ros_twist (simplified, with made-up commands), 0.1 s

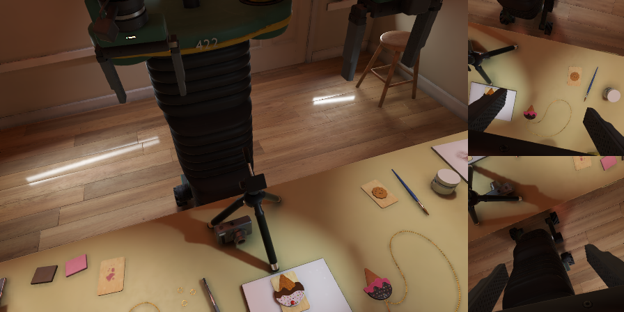R 376 -149 1133, -10 1 -100, -15 -99 0, 110. L 524 249 1181, 0 0 -100, 0 100 0, 110. Camera 927 -114 1458, -69 15 -71, 27 96 -6

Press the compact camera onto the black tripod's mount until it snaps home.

right_twist: {linear: {x: 0.116, y: -0.037, z: -0.179}, angular: {x: 0.26, y: 0.66, z: -0.97}}
right_gripper: {position: 0.110}
left_twist: {linear: {x: 0.000, y: 0.000, z: 0.000}, angular: {x: 0.00, y: 0.00, z: 0.00}}
left_gripper: {position: 0.110}
